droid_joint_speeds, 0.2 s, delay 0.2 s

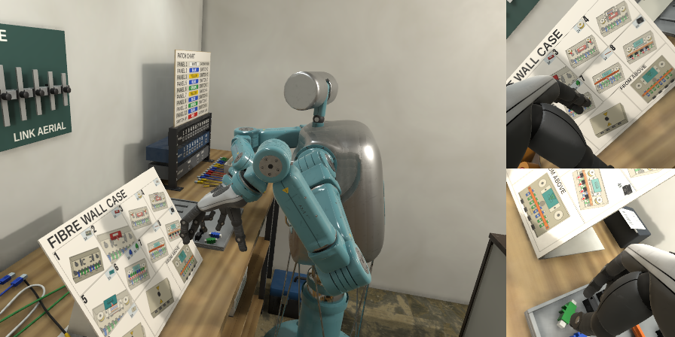R joints 98 -20 -93 90 49 -81 80, 379 231 61, 0 0 -100, 84 55 0, 13, tips 15 27 125, 16 67 126, 6 43 74. L joints -25 55 92 120 89 -107 -5, 271 541 199, 0 0 -100, -100 0 0, 96, tips 15 12 123, 21 -106 124, 4 -106 125. Torso joints 211. Base. Camera 79 1179 574, 18 -94 -30, -97 -22 8

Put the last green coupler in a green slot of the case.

[-0.31, 0.01, -0.01, -0.04, -0.28, -0.04, -0.09, 0.87, 0.000, 0.000, 0.000, 0.000, 0.000, 0.000, 0.000, 0.000, 0.000, 0.00, -0.01, 0.00, 0.01, 0.00, 0.00, 0.00, 0.00, 0.000, 0.000, 0.000, 0.000, 0.000, 0.000, 0.000, 0.000, 0.000, 0.003, 0.000, 0.000, 0.00]
